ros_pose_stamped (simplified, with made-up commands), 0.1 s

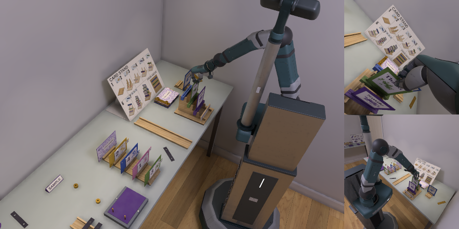R 231 502 234, 11 1 -99, 21 98 4, 0, tips 15 39 124, 21 51 125, 4 52 124. Base. Camera -1155 282 1279, 70 18 -69, 30 -95 7
pose: {position: {x: 0.2315, y: 0.5023, z: 0.2342}, orientation: {x: 0.106, y: 0.993, z: 0.013, w: 0.055}}
gripper: {position: 0.0000}
thumb: {thumb_x: 0.0153, thumb_y: 0.0387, thumb_z: 0.1244}
index: {index_x: 0.0210, index_y: 0.0508, index_z: 0.1253}
middle: {middle_x: 0.0039, middle_y: 0.0521, middle_z: 0.1243}
base: {forward: 0.0000, left: 0.0000, turn_left: 0.000}

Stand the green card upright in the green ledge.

pose: {position: {x: 0.2310, y: 0.5034, z: 0.2310}, orientation: {x: 0.106, y: 0.993, z: 0.013, w: 0.055}}
gripper: {position: 0.0003}
thumb: {thumb_x: 0.0171, thumb_y: 0.0488, thumb_z: 0.1213}
index: {index_x: 0.0203, index_y: 0.0439, index_z: 0.1226}
middle: {middle_x: 0.0042, middle_y: 0.0496, middle_z: 0.1233}
